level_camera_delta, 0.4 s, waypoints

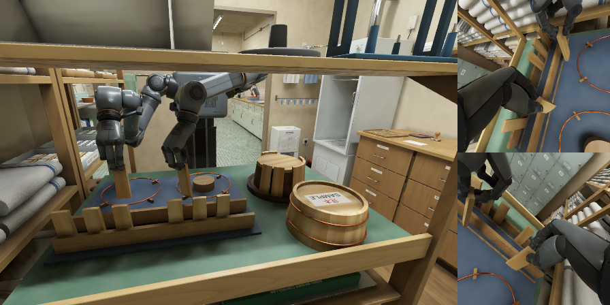R -331 240 584, 0 100 -4, 34 -4 -94, 6, tips 18 35 123, 24 58 124, 6 57 124, -14 43 56. L -151 247 605, 12 97 20, 47 -23 85, 5, tips 18 -29 126, 24 -50 121, 6 -50 118, -13 -40 67. Base. Camera 1227, 0 32 95, 100 -1 0

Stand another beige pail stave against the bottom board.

R592501562500488499494t502514495i499493498m500495497r500499500 L542501529500560500495t502484496i499507497m500504497r500500500 B500500500
